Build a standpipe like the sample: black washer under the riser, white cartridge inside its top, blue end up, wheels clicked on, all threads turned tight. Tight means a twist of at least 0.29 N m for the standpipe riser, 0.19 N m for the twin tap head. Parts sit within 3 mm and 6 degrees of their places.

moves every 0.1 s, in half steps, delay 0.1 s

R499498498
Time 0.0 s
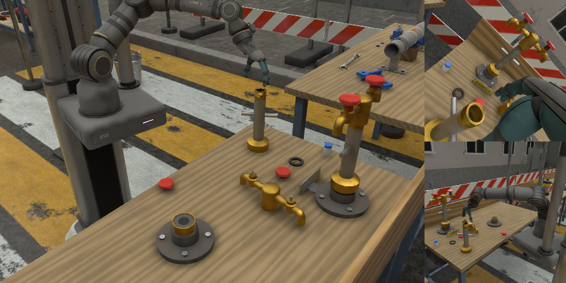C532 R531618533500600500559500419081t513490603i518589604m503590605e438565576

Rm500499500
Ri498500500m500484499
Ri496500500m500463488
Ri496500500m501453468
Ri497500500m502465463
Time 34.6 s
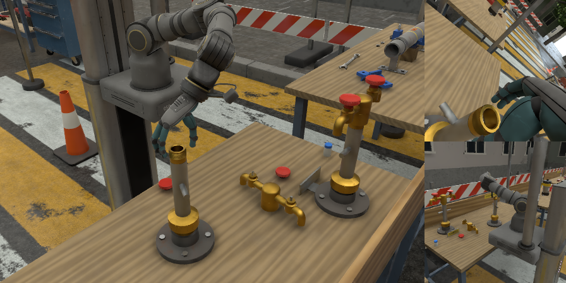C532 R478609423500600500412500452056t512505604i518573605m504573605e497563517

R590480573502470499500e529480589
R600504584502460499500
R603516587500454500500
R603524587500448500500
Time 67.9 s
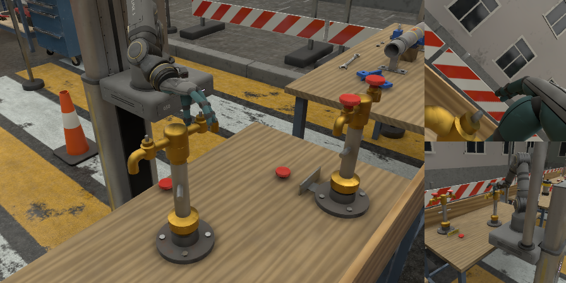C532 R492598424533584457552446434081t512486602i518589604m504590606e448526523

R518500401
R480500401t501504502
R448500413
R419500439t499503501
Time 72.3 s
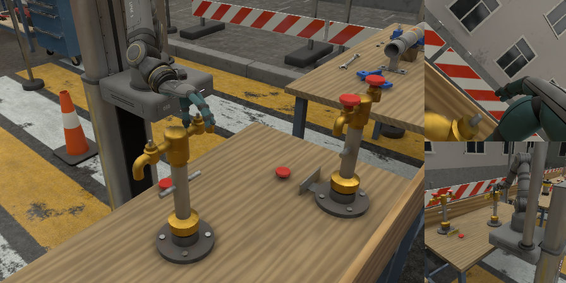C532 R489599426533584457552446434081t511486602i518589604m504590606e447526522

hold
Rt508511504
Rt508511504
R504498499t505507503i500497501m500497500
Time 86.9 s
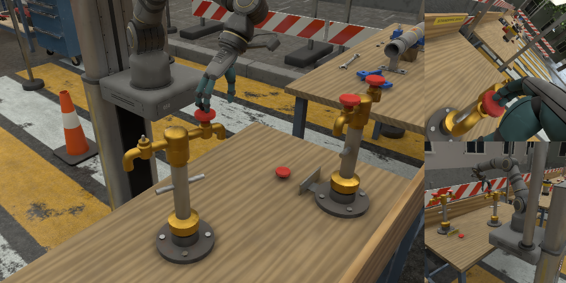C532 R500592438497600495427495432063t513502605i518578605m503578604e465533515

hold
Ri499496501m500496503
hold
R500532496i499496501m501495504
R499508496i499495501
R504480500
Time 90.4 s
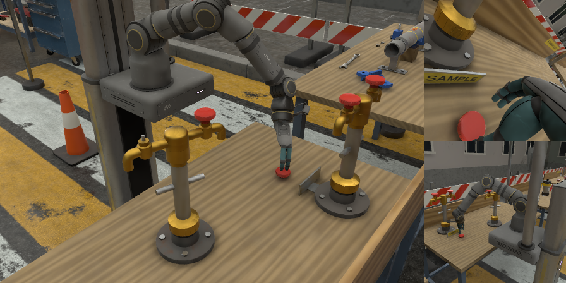C532 R549668488499600500489500401061t513502605i518576605m503576606e497562517

R500544500
hold
hold
hold
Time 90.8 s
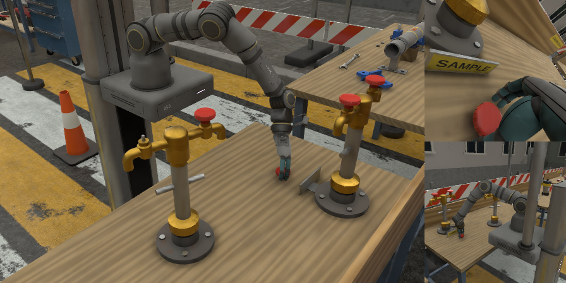C532 R550676488500600500489500401061t513502605i518576605m503576606e500569518

hold
Rt500504500i500494500m500495499
hold
Rt500504500i500494500m500495500
Rt500504500i500495500m500495500
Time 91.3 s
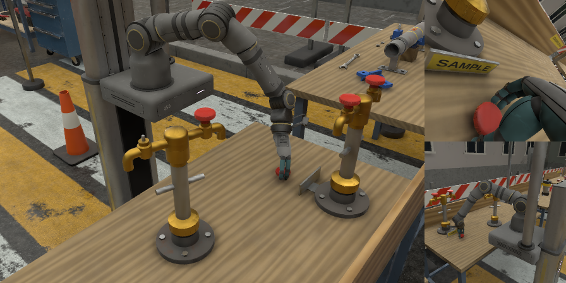C532 R550676488500600500489500401053t513505605i518571605m503571605e500569518

Rt500504500i500495500m500495500
Rt500504500i500495500m500495500
Rt500504500i500495500m500495500
Rt500504500i500495500m500495500
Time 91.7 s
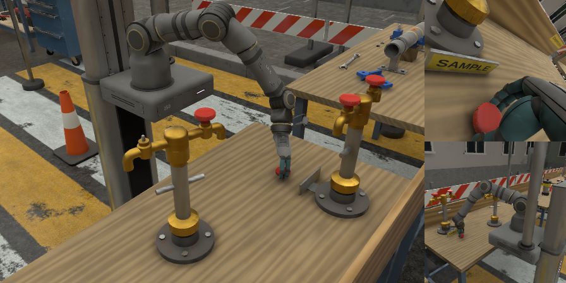C532 R550676488500600500489500401043t513509605i518565605m503566605e500569518

Rt500499500i500501500m500495500
Rt500503500i500499500m501500500
Rt500508499i500496499m500499499
Rt500512499i500493499
R497488499t500510499m500497499
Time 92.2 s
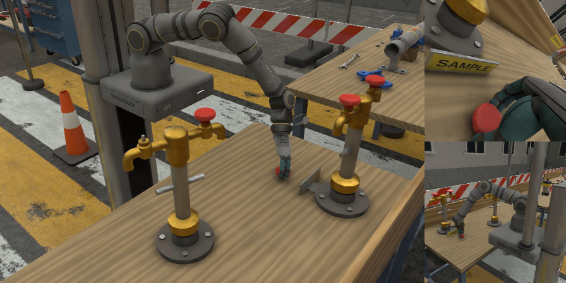C532 R550676488500600500489500401042t513510605i518564605m504564605e500569518

R495470498t501510499i499493499m500496499
R484442491
R465416481e457422488
R445402474500498500500
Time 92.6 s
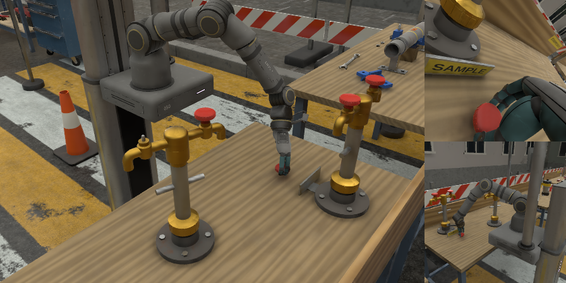C532 R549672488500600500489500401040t513511605i518563605m503564605e499565518

R430398467
R423400465500496500500
R420402464
R418404463500496500500
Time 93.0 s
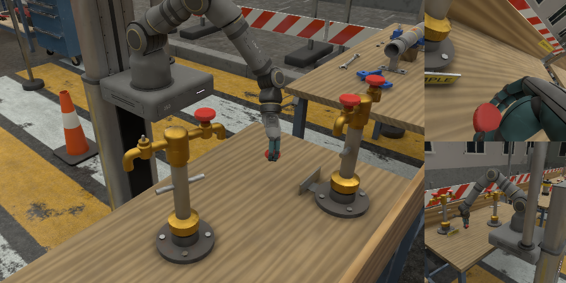C532 R538655482500600499491500400040t513511605i518563605m503564605e488548517

R416406463501494502500
R414406464501494502500
R413408467501494502500
R413408469501494502500
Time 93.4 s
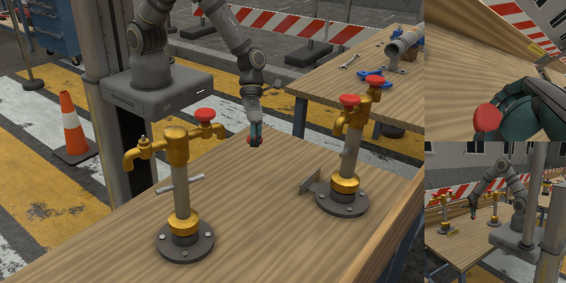C532 R523638476500600500494500400040t513511605i518563605m503564605e473533521

R413408469501494502500
R415406468500494500500
R415406466500494500500
R415408461500494500500
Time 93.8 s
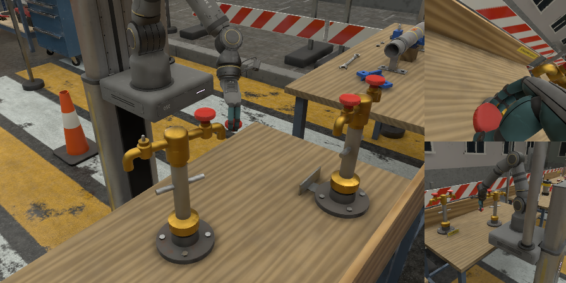C532 R508622471500600500498500400040t513511605i518563605m503564605e458524532

R415410457501494502500
R417414450501494502500
R420418440501494502500
R423422431501494502500t499510499i500493499
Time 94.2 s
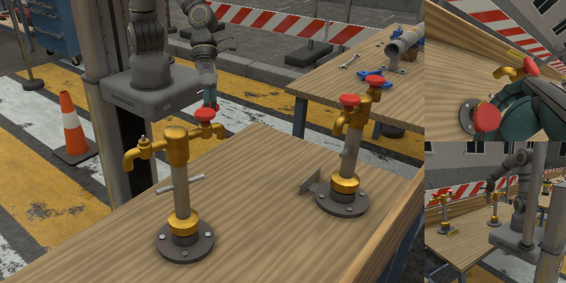C532 R493606464500600500501500400040t513511605i518563605m503564605e449521544

R425428421500494500500
R428436412
R434444403
R438452397499498503500
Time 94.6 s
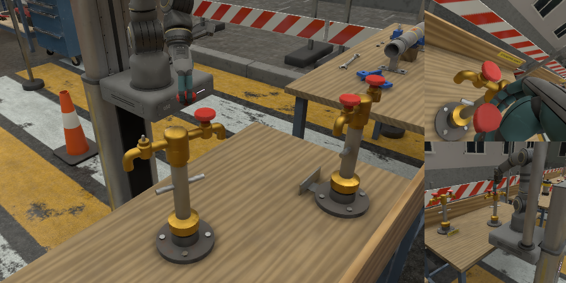C532 R480593451501600500504500400040t512511605i518563605m503564605e447521545

R442458391
R444466386
R447472383
R454486389
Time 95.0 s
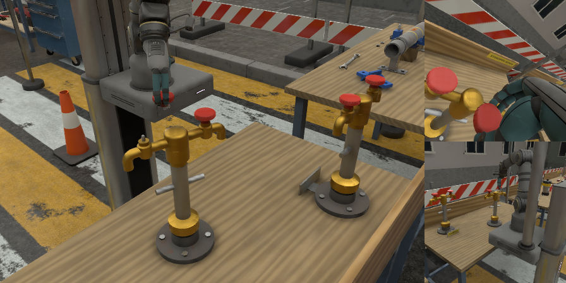C532 R470585432500600500505500400040t512511605i518563605m503564605e448522533

R461502403t501510499
R473512429
R485510461
R494504485
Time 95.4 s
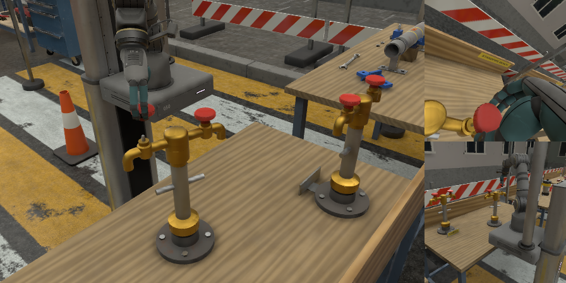C532 R462584415500600500505500400040t512511605i518563605m503564605e449528518

hold
hold
hold
hold
R502518499
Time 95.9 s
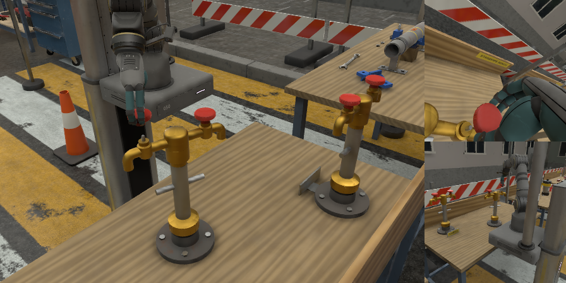C532 R462585413499600500505500400040t512511605i518563605m503564605e449529516

R502536499
R502542499
R502536499t502510499
R500530500
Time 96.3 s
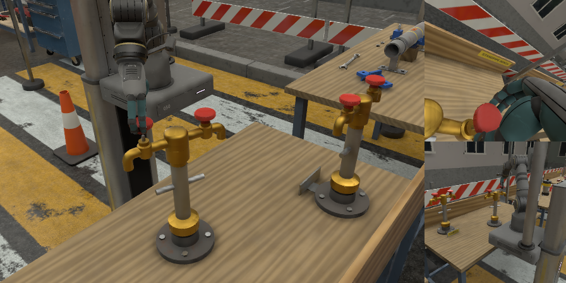C532 R462590413499600500505500400040t512511605i518563605m503564605e449529516

R500526500
hold
hold
R501502497
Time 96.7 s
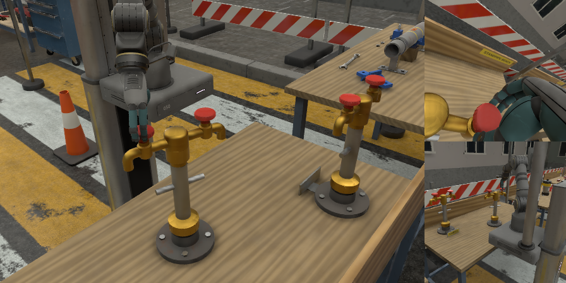C532 R462594413499600500505500400040t513510605i518563605m503563605e449530515

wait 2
Rt500508499i500496499m500498500
Rt500503500i500499500m500499500
Rt500499500i500501500m500501500
Ri500502500m500502500
Rt500499500i500502500m500503500
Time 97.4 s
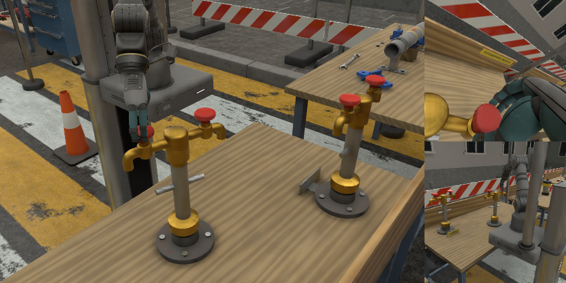C532 R462594413499600500505500400042t513509605i518563605m503563605e449530515

R500500500t500498500i500503500m500503500
Rt500495500i500507500m500507500
R500500500t500492500i500510500m500509500
Rt500496500m500508500
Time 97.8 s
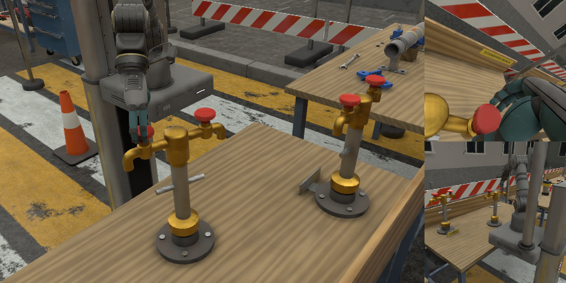C532 R462594413499600500505500400049t513506605i518567605m503568605e449530515

Rt500499500
R500496500
R501484502t500501500
R500470506
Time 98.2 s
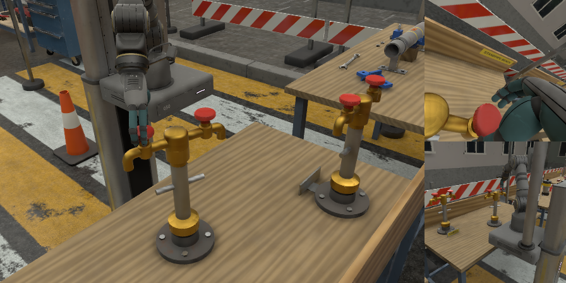C532 R462594413499600500505500400060t513502605i518575605m503575605e449530515

R500470522
R499478537
R499494548502500499500
R498502546
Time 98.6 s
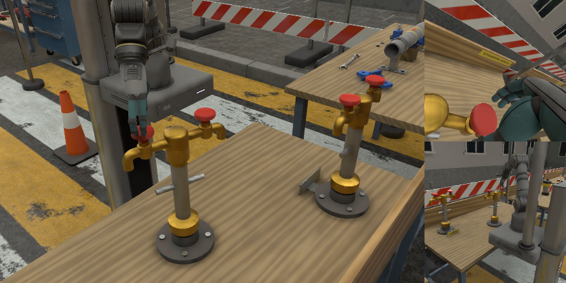C532 R462590416499600500505500400060t513503605i518575605m503575605e449528518

R499510530
R499514515
R500518506
R500522504m501500500
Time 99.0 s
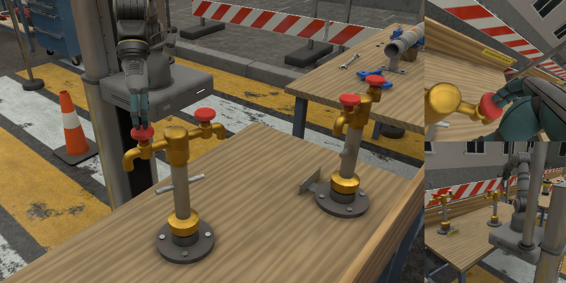C532 R461591422500600500505500400060t513503605i518575605m503575605e448525523

R500528504m501500501
R500536506
R502542506
R502548506i499499501
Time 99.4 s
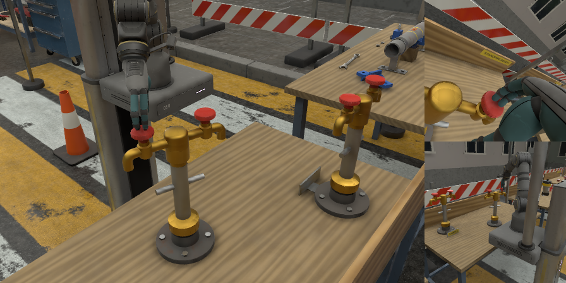C532 R461592423500600497505497400062t513503605i518577605m503577604e448525524

R501548504i499497501m500497502
hold
Ri499496501m501495503
R501546502515500501500
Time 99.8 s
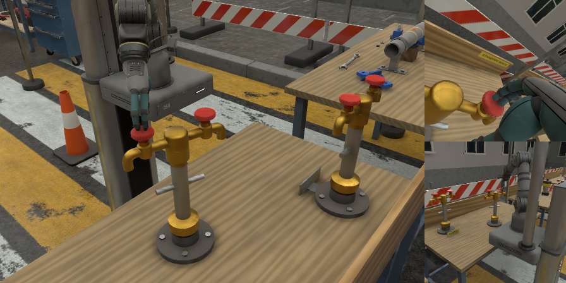C532 R461592423501600493505493400063t513503605i518578605m503579604e448525525

Ri499495501m501494503
hold
R500540500i499495501m501493503
R501520497i499495501
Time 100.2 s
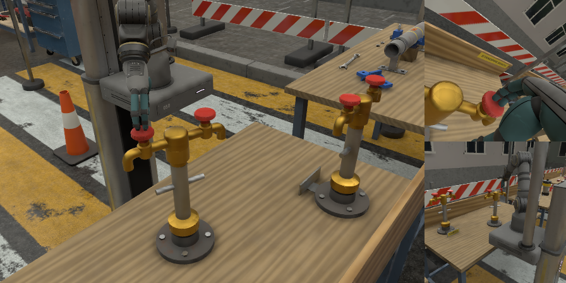C532 R461592423501600492505492400062t513503605i518577605m503578604e448525526

R500492496i499494500m502493503
R500460496i499495500
R501430502i500499500m501494502
R497410520i500503500m500499500
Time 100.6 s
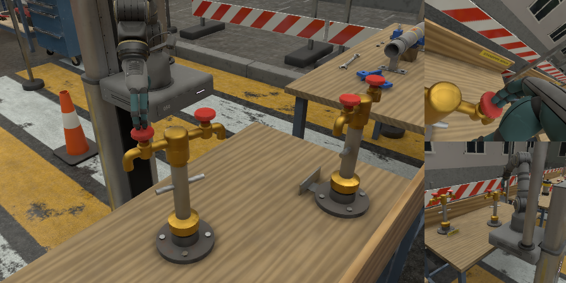C532 R461590422500600498505498400057t513503605i517572606m504573607e448525525

R493412539i501503500m499503499
R490424548m499504498
R490440547
R492464531m500502499
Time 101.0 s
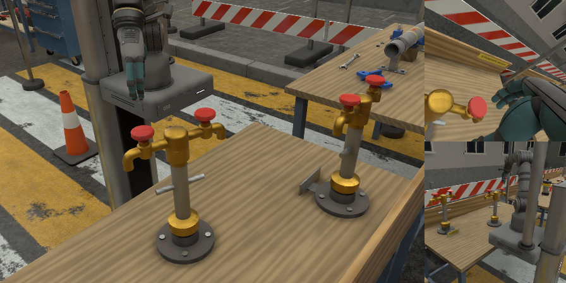C532 R460575428500600500505499400059t513503605i518575606m504574606e447523532

R497484514
Rm500501500
hold
hold
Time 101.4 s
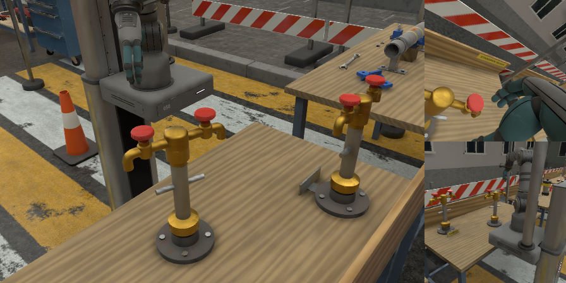C532 R459571432500600500505500400060t513503605i518575606m504575605e446522536

hold
hold
hold
hold
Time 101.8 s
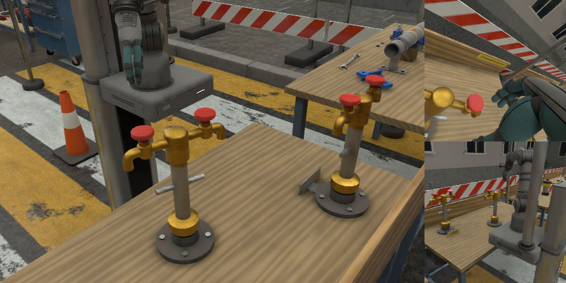C532 R459571432500600500505500400060t513503605i518575606m504576605e446522536

hold
hold
hold
hold
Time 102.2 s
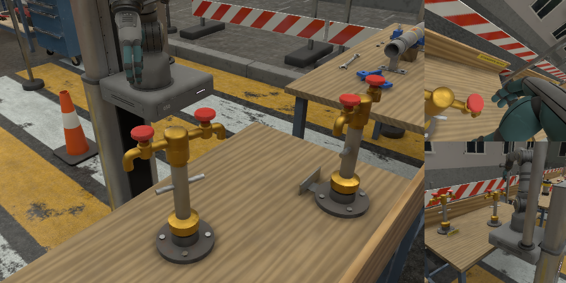C532 R459571432500600500505500400060t513503605i518575606m504576605e446522536

done
